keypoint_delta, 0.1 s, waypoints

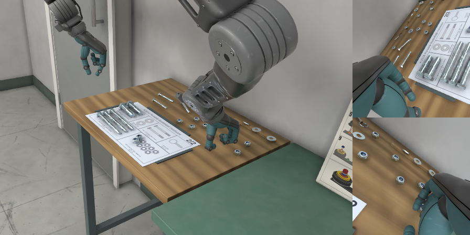R 153 539 863, 0 100 -1, 79 0 62, 17, tips 17 25 107, 17 69 107, 6 44 74, -10 40 66. L -265 439 1163, -9 100 0, -99 -9 -7, 4, tips 15 -33 124, 16 -61 126, 6 -44 74, -10 -40 66. Base. Camera 568, 3 46 89, 100 -5 0

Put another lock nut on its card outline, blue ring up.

R541499491505500503494500502t500500500i500500500m500500500r500500499 L500500500t500500500i500501500m500501500r500499499 B500500500
